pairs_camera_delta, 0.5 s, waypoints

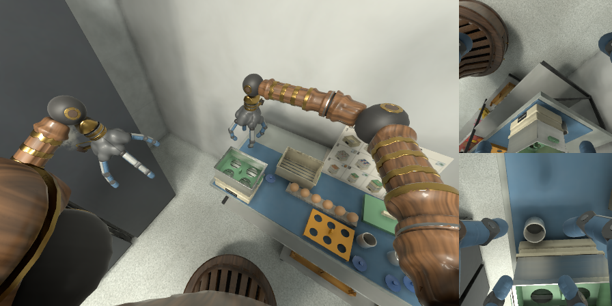R 89 -85 894, -1 62 79, 17 77 -61, 98, tips 0 -59 179, 59 0 178, 0 59 179, -59 0 179. L -378 40 715, 27 56 78, -76 -38 53, 195, tips 0 110 179, 110 0 179, 0 -110 179, -110 0 179. Base. Camera 1687, 0 -61 -79

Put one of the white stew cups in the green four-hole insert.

R: position x=+1 y=+68 z=+96 rotation rx=+0.7 ry=-1.5 rz=-1.9 grip=+1 thumb thumb_x=+0 thumb_y=+0 thumb_z=+0 index index_x=+0 index_y=+0 index_z=+0 middle middle_x=+0 middle_y=+0 middle_z=+0 ring ring_x=+0 ring_y=+0 ring_z=+0 | L: position x=+0 y=+0 z=+0 | base forward=+0 left=+0 turn_left=+0.0
